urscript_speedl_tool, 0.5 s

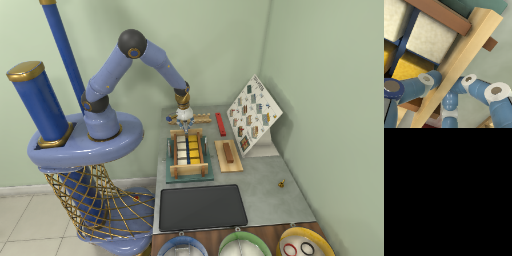R -47 729 949, 5 100 4, -7 -3 100, 7, tips 0 -16 147, 5 7 144, -7 7 143. Base. Camera 817, -1 60 80, 100 2 0

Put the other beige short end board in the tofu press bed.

speedl(in_tool([0.001, -0.003, 0.027, 0.01, -0.01, 0.00]), a=5)
rq_move(255)
set_thumb([0.000, 0.000, 0.000])
set_index([0.000, 0.000, 0.000])
set_middle([0.000, 0.000, 0.000])
set_base([0.000, 0.000, 0.000])
